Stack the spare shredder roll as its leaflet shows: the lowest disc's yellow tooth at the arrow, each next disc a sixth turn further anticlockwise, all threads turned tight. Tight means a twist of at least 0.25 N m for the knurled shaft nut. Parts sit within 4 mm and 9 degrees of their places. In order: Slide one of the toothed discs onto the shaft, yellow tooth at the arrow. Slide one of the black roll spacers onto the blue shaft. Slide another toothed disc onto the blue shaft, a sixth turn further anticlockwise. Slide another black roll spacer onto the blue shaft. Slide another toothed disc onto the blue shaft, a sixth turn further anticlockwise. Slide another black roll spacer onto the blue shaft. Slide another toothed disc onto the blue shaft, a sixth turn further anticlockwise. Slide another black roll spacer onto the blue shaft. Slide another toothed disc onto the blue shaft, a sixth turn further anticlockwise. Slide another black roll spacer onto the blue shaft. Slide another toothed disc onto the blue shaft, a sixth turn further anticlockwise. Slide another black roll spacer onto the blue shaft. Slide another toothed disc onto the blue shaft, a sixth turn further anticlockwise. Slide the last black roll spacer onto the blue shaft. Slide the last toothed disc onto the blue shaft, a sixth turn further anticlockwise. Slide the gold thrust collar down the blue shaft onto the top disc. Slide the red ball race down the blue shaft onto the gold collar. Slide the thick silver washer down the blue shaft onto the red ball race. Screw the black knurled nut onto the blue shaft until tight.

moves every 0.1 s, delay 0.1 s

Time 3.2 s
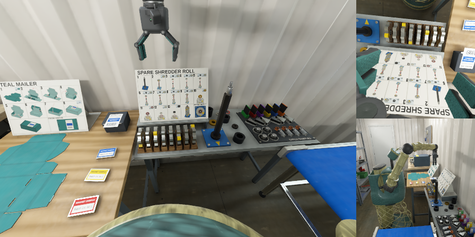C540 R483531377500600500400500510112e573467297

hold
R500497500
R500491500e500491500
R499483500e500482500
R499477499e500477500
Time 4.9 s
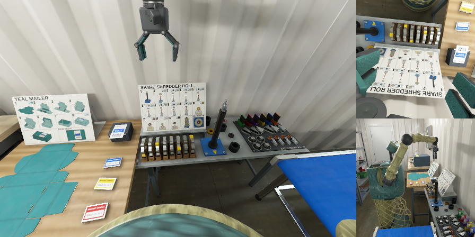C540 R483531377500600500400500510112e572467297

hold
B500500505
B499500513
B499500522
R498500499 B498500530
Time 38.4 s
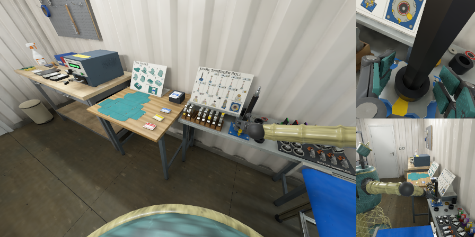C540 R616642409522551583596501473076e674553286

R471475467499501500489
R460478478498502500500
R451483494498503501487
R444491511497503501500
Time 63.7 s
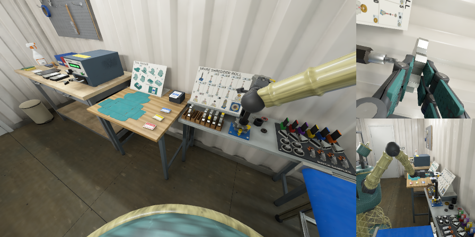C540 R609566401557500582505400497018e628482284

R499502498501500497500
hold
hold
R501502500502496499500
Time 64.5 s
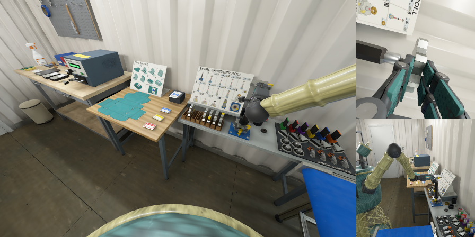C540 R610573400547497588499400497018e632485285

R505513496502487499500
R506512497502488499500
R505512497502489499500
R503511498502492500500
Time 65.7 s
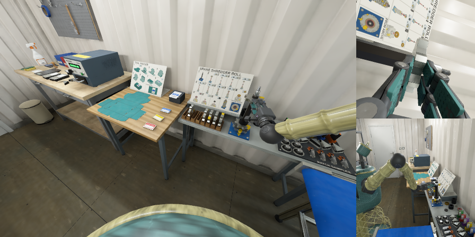C540 R614597399519496598500400496018e651504286

R499550499
R500549499e501538534
R499546499
R499540500
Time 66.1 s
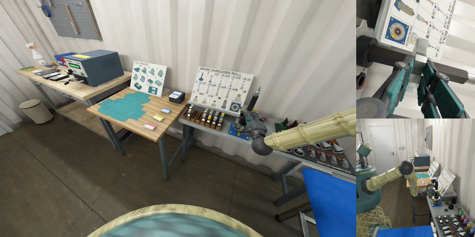C540 R614619398519496598500400496018e652519300

R499531499501500500500
R500520499499500500500
R499511500498500501500
R499503500499500500500
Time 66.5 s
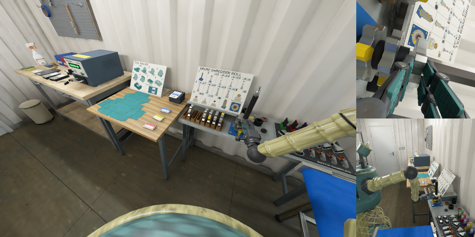C540 R614634398519498598500400498018e652530309

R500501499500500500510
R500501499500500500508
hold
hold
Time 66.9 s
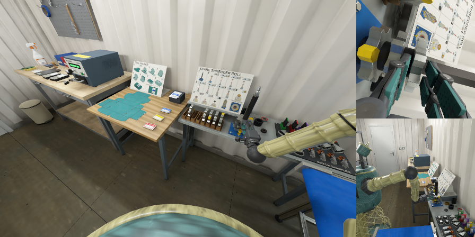C540 R614635399519500598501400499027e652531309

R499500499
hold
hold
hold
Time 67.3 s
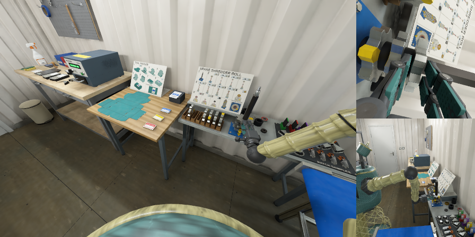C540 R614636398519500598501400499026e652531309

hold
R497500488
R496499477500500500503
R500498474500501503500
R507497477500503506511
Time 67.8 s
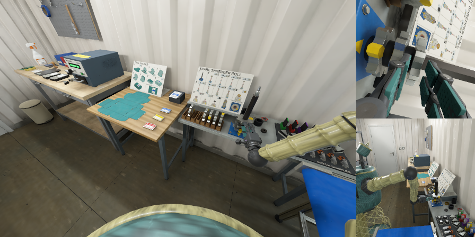C540 R613636392519500598501400500029e653531308

R521494484501505512500e521500470
R534491490502507518513e528501457
R543489492502508522500e533503445
R547489492502509524513e533505439
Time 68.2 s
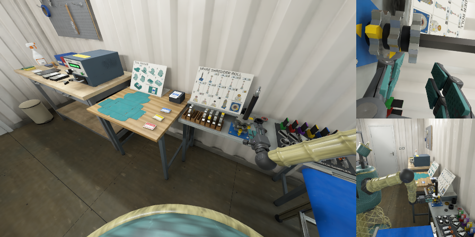C540 R624633386527504596522403497051e662531295

R547489494502510525500
R545491497502511525510
R541493504502510526500
R536497511502510525505
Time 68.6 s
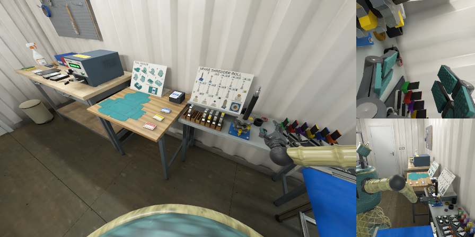C540 R644629385538513592556418489071e675535269

R529502520502510525500
R523506528502510525500e503510503
R518510537502510525500e497506521
R512514544502510525500e492504534
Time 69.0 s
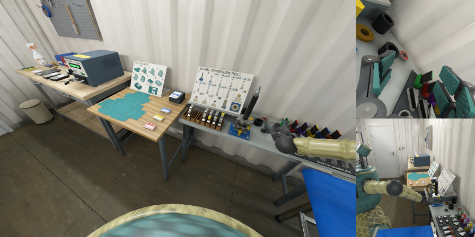C540 R657630395543526586580445477076e680541262

R507519551501510525500e487503544
R504520555501510525503e484504548
R502520556502509525500e483506547
R502519551502508523500
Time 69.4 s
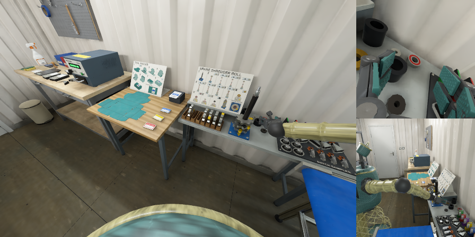C540 R660638417543541580590478462079e675543279

R501516538501506518500
R500511524501504512500
R499506511500502506500
hold
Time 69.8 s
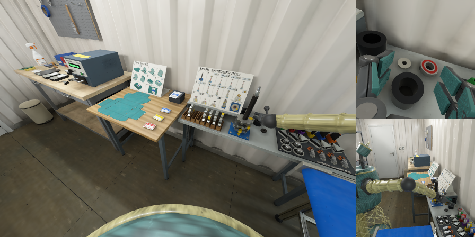C540 R661645431539550577589501454079e669546293

hold
hold
R499504500
R499509500
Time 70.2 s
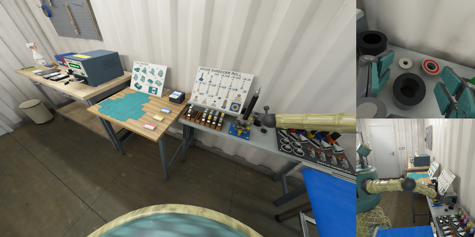C540 R661645432539550577589501454079e669547294

R499511500
R499511500
R499506500
R499502500501500500460
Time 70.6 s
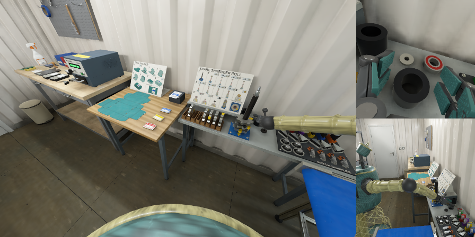C540 R661650432539550577589501454079e669549295

R499500500501500500460
R499501500500500499460
R499501500500500499460
R500501500500500500490
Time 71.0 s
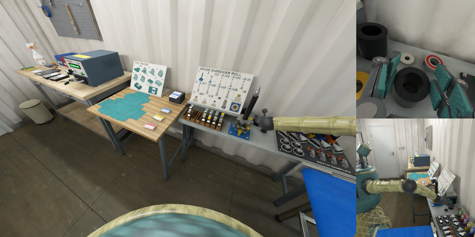C540 R661650432539550578589501454059e669550295

R500501500499500500490
R500501500499500500490
hold
hold
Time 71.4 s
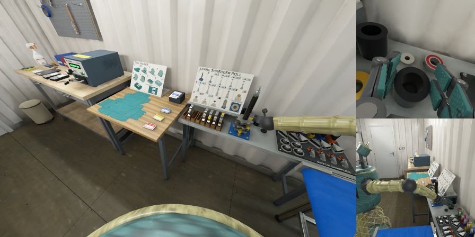C540 R661650432539550577589501454059e669550295

R500489500
R499475499
R496455497500501500500
R493442494e498467484
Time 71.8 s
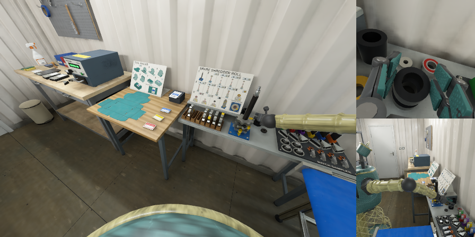C540 R660644431539550577589501454059e669547293

R491436492500503499500
R490435491500504499500
R489436490500503500500
R489435490500503500500
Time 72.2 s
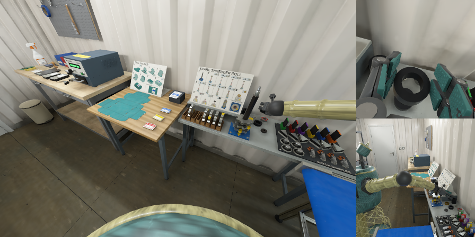C540 R657618428542550576587501451059e668533285

R489435490500504500500
R488435490500504500500
R487436489500503499500e489467482
R483437489500503499500
